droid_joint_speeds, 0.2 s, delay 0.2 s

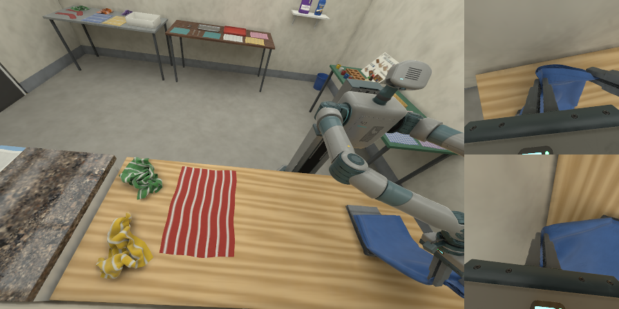R joints 97 15 -92 75 -102 64 -29, 814 26 1059, 48 26 -84, -87 1 -49, 6. L joints 107 27 -107 73 100 -63 42, 815 154 1057, 34 -18 -92, -7 -98 17, 7. Torso joints 697. Base. Camera 891 -792 1752, -63 5 -77, -5 99 11

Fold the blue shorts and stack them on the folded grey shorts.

[0.01, -0.01, 0.01, -0.03, 0.02, 0.01, -0.03, 0.96, 0.01, 0.01, 0.02, 0.00, -0.01, -0.01, 0.00, 0.94, 0.000, 0.000, 0.000, 0.00]
